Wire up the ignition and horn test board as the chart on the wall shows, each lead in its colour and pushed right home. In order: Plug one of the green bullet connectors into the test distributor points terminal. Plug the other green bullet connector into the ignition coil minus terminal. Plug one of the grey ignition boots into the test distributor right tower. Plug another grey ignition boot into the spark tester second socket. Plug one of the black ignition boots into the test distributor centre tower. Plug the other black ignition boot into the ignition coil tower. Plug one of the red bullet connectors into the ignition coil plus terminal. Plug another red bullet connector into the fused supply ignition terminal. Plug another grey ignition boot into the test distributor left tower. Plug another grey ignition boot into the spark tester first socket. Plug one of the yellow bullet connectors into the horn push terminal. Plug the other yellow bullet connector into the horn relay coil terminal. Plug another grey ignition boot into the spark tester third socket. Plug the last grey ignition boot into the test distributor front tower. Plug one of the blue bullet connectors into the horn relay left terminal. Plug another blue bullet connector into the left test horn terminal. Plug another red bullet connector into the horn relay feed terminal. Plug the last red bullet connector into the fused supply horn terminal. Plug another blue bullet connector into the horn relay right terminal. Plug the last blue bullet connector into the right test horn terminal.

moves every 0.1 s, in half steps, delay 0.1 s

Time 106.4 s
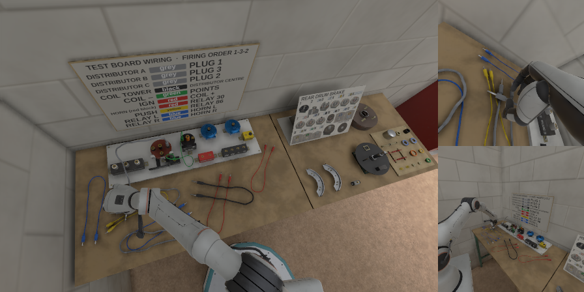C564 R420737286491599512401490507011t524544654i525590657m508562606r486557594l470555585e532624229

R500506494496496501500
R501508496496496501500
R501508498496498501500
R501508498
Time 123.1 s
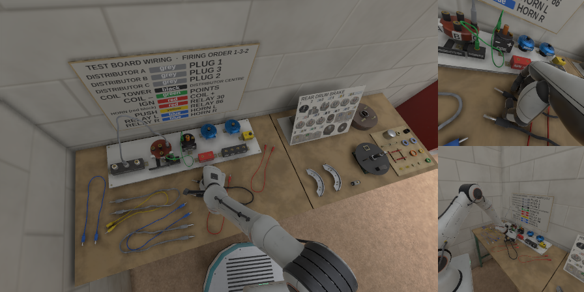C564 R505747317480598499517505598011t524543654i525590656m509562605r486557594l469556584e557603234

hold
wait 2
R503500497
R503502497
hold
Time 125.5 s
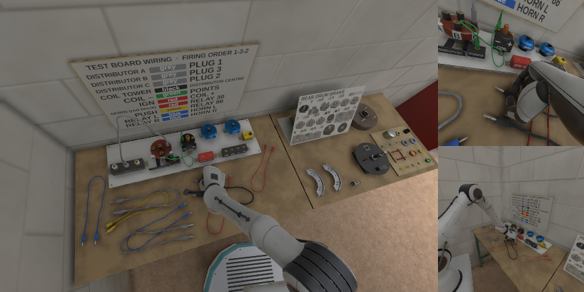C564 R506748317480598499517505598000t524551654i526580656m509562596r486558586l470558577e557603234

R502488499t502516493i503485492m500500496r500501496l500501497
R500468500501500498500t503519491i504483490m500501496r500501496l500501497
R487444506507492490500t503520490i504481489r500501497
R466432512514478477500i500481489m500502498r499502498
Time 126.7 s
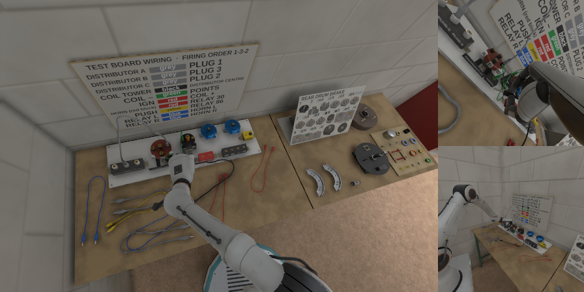C564 R484719328529589536460477589000t523552654i526580657m509564589r485561580l469560573e547604225

R446456522526466459500
R446458522526466459500
R446462524525466457500
R448464527525466457500
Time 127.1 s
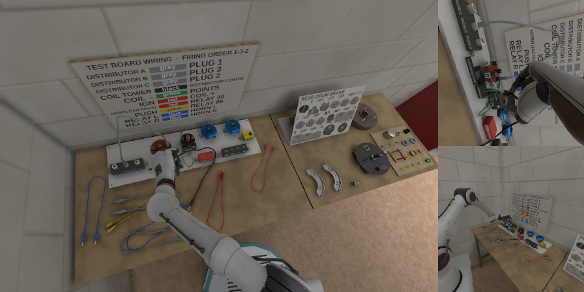C564 R472709334541568560432479570000t523552654i526580657m509564589r485561580l469560573e541609224

R448470538528466459500
R450478550530466460500
R449488560530468460500
R450498566533468462500
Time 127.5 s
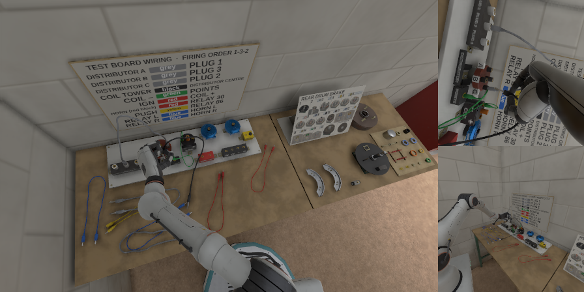C564 R460702345542540582413492548000t524552654i526580657m509564589r485561580l469560573e536617227

R463514559529474469500
R481530543517482480500
R495526524510490491500
R503512510504494499500
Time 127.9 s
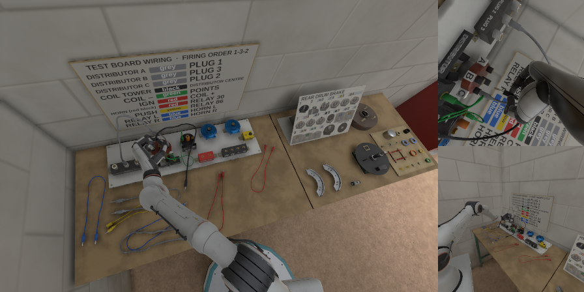C564 R452705356535518592406505535000t524552654i526580657m509564589r485561580l469560573e531631233

hold
Rt505517492i504482488
Rt504513495i503485491m500500499r500501499l500500499
Rt503509497i502489494m500500498r500501498l500501498
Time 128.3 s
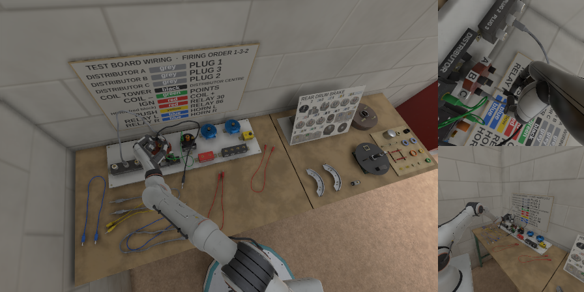C564 R452706357533517593406504533000t525552654i526580656m509564589r485561580l469560573e531633234

Rt502508497i502490495m500500499l500500499
hold
Rm500500501r500500501
hold
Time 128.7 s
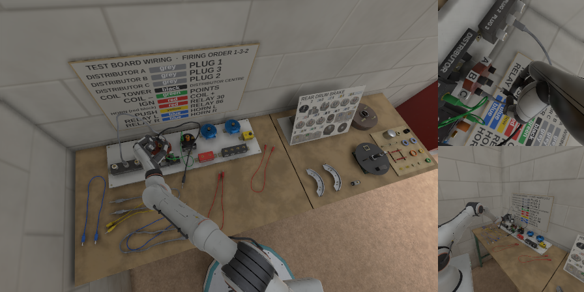C564 R452706357533517593406504533000t526551655i526580656m509564588r485562578l468560571e532632234

hold
hold
R501498498501500498500
R501502498500500494500
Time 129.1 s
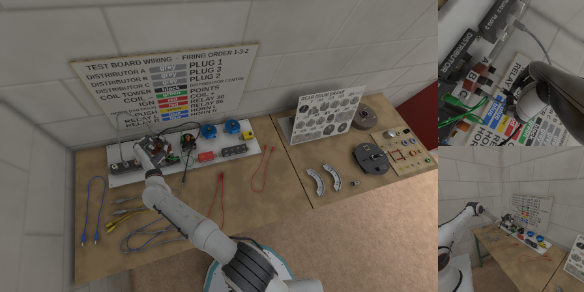C564 R452706357533517593406504533000t526551655i526580656m509564589r486562579l468560571e532632234

R499504498500500492500
R499504498500500494500
R501504498
R503502497
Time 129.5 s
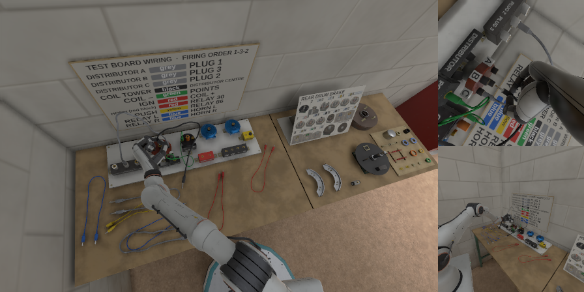C564 R452707357534515593406509533000t526551655i526580656m509564589r486562579l468560571e531634234

R503502497
R501504498
R502504499
R502502499
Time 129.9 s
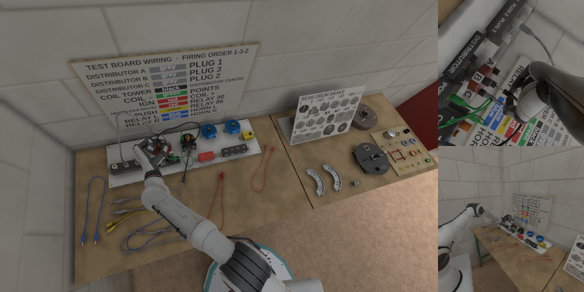C564 R452709357534515593406509533000t526551655i526580656m509564589r486562579l468560571e531635235

R504504499
R503506497
R501506498t500509496l501500501
R501506498
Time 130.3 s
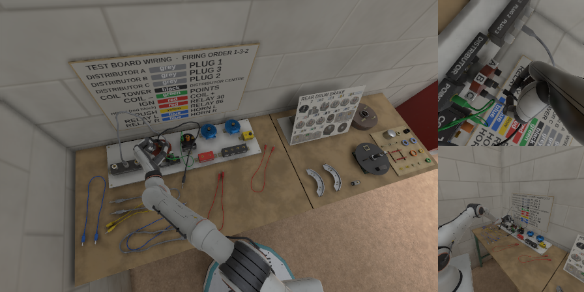C564 R452710357534515593406509533000t526551655i526580656m509564589r486562579l468560571e530636235

R502504499
R504502499t501510496i502489494
R503496497t502513494i503486492
hold
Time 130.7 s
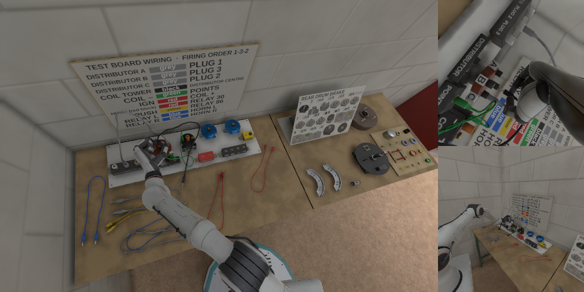C564 R452711357534515593406509533000t525551655i526580656m509564589r486562580l469560572e530637235

Rt501514494
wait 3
R504500499t501517492i503483489
R504502499t501519491i503481488
R504506499t502521490i504479487
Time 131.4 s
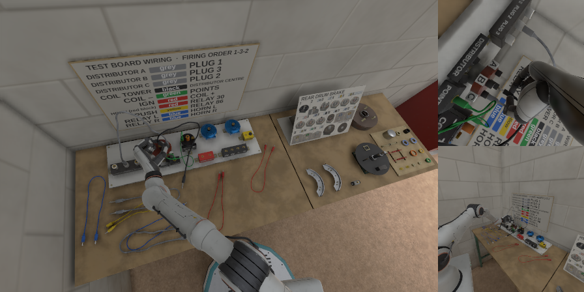C564 R452711357534515593406508533000t525551655i527580656m509564589r486562580l469560572e530636235

R504510499
R506514498
R506514498501500498500
R506512498
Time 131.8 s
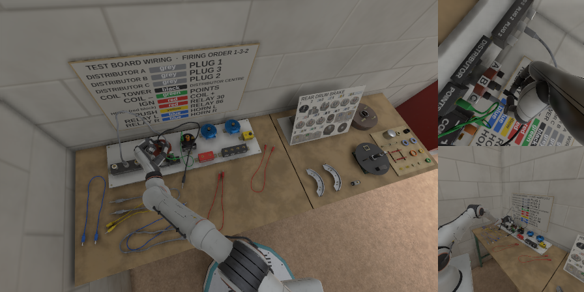C564 R452713357534515593406508533000t525552655i526580656m509564589r486562580l469560572e530637235

R505514496
R505516496
R505520496
R505522496
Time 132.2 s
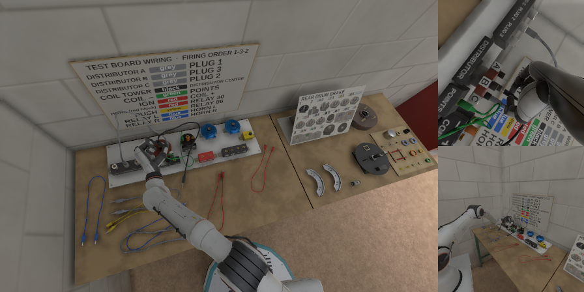C564 R452713357534514593406508533000t524552655i526580656m509564589r486562580l469560572e529638235

R506526498
R508528498
R508524498
R505520496499500498500
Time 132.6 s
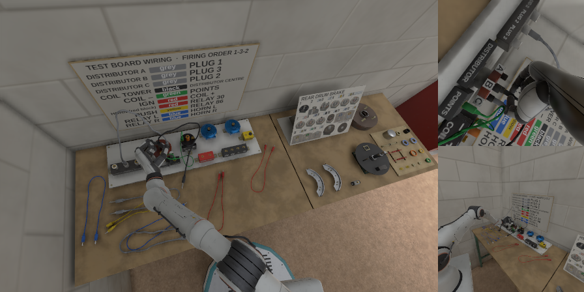C564 R452716357534515593406508533000t524552655i526580656m509564589r486562580l469560572e529640236

R505522496
R507524496
Rt504521489i504480489
hold
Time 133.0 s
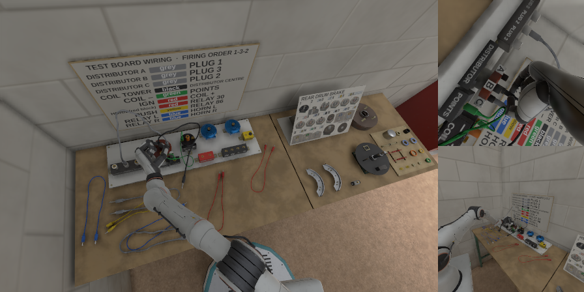C564 R452716357534515593406508533000t523552655i526580656m509564589r486562580l469560572e529641236

R508522498
hold
R506518498t503513494i502487494
R506504498499500498500t500502499i500498499
R504494499t500499500i500501500
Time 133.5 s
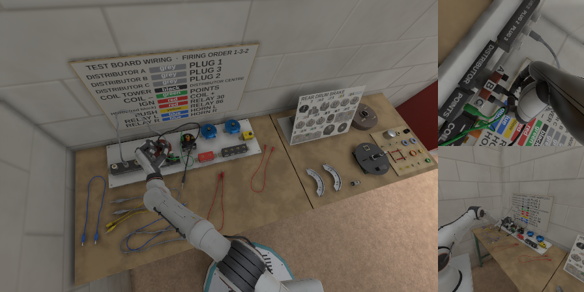C564 R452716357534515593406508533000t522552655i526580656m509564589r486562580l469560572e529641236

R504494499502500499500t500499500i500501500
R503492497500500500500t500498500i500501500
R500490492492500502500t500498500i500502500
R498486484483502507500t501493500i500506499m500499505r500498503l501498503
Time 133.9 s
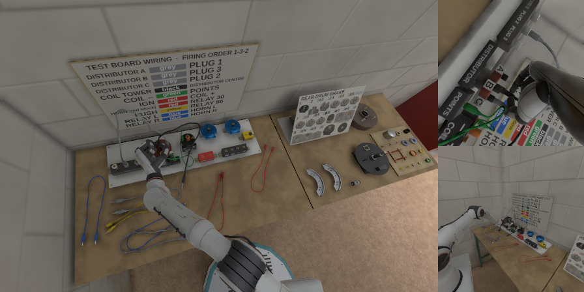C564 R452716357534516593406508533003t522549655i526583657m509564589r486562580l469560572e529640236

R493482475474502510500t501495499i499506499m500497510r500498504l500498505
R491478467466500514500t501497500i499504500m500497511r500497509l501497508
R486472458461500515500t501500500m500500509r500499506l501499505
R484466451459500516500m500501506r500500505l500501504
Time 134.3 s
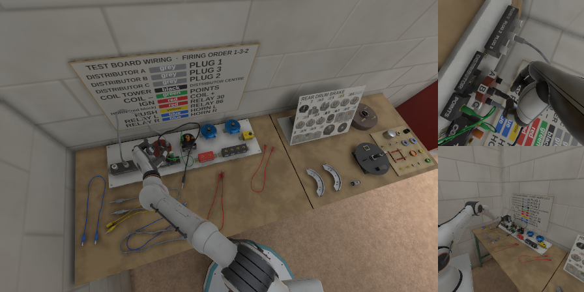C564 R450714351532537587405508532009t523544655i525589656m509561600r486558587l469556579e531631233

R477458436465500514500m500500503r500500503l501500502
R475454426474500510500m500500503r500500503l500500502
R477458434485500504500r500500503l501500502
R486464450490502503500r500499502l500500502
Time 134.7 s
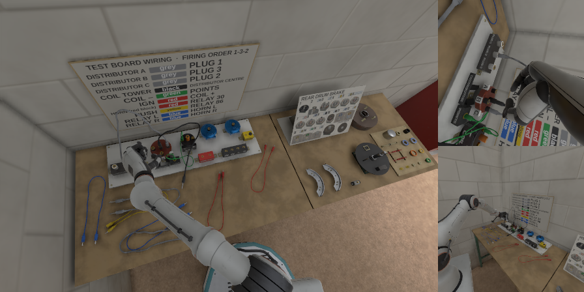C564 R444706337528558577405507529010t524544655i525589656m509561604r486559591l469557582e535619228

R503472466485504500500r500499502
R517478472479506500500l501499501
R530490487473506501500r500499501
R535502505470504502500l501499501
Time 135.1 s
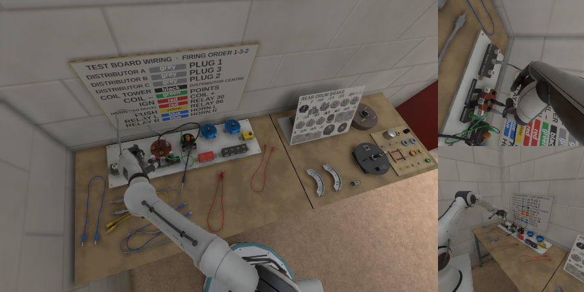C564 R445702329529566569405509531010t524544655i525589656m509562605r486558593l470556584e537613224

R537504512466504504500
R540504509466504506500
R543504506464502506500
R550504508460502507500
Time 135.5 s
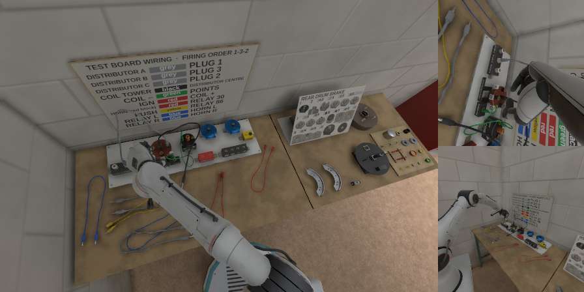C564 R453704330529581551406515531010t524544655i525589656m509562605r486557594l470555585e542612228

R555506511457500510500
R562510512454496513500
R570512511449494519500
R578514511446492524500
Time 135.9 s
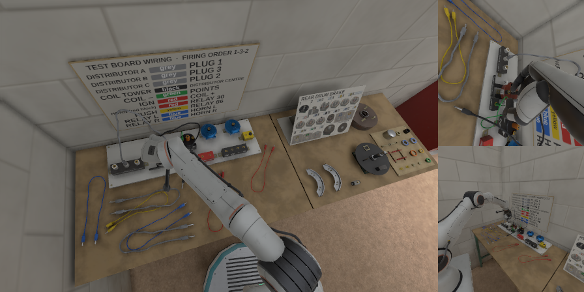C564 R464706332522594524404517524010t524544655i525589656m509562605r486557594l470555585e548613236

R584516509446490528500
R583516505448490529500
R566520504461494524500
R542524502475496515500
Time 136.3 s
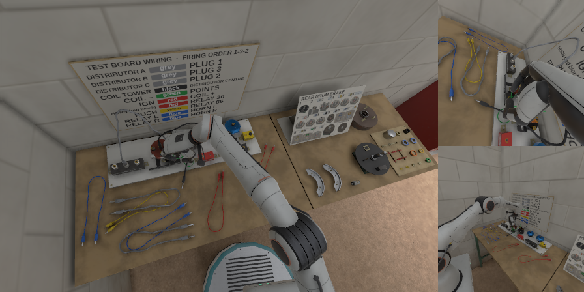C564 R480710332503599490401505513010t524544655i525589656m509562605r486557594l470555585e559620250

R520518496486498508500
hold
hold
hold
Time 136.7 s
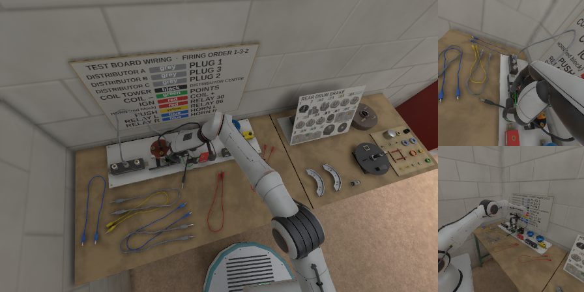C564 R483713332498598482401500511010t524544655i525589656m509562605r486557594l470555585e562626255

hold
R504498499
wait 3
R501480496t500499500i500501500
R502470493504498501500
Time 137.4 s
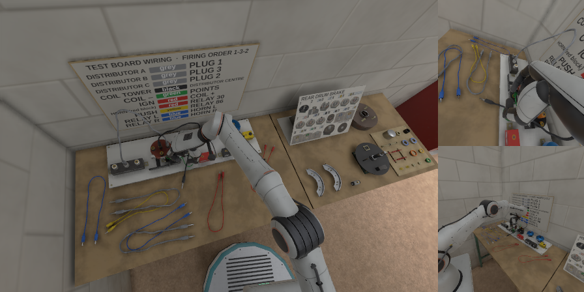C564 R483713332498598481401501511010t524544655i525589656m509562605r486557594l470555585e562626255

R506494484511498501500
R507532475516498499500
R508554469521496500500
R505558467525496501500
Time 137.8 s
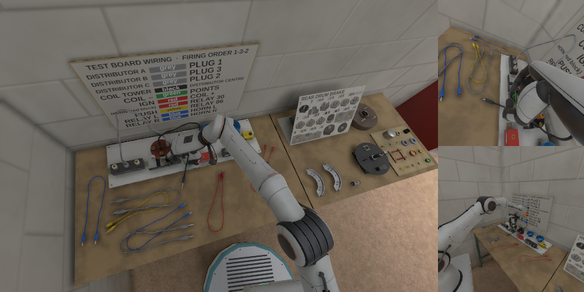C564 R484714329498599488401500510011t524544655i525590657m509562605r486557594l470555585e563619251

R501570473530500502500
R492580479530502502500
R494572487521500500500
R499552496510500499500
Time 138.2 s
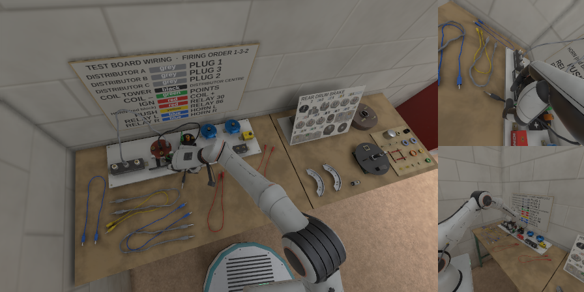C564 R483729325497600508400496509011t524544655i525590657m509562605r486557594l470555585e562612246

R502524499
hold
hold
hold
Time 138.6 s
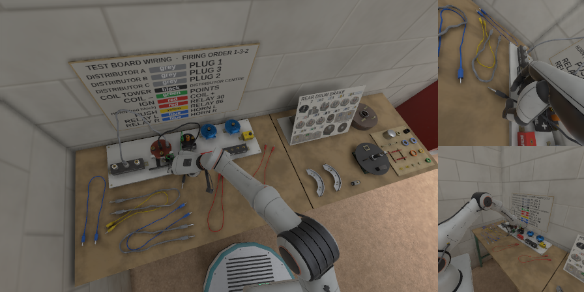C564 R483737325498599512400497509011t524544655i525590657m509562605r486557594l470555585e560614246

hold
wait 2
R501500496502502499500
R500502492506506500500
R497504490510508499500
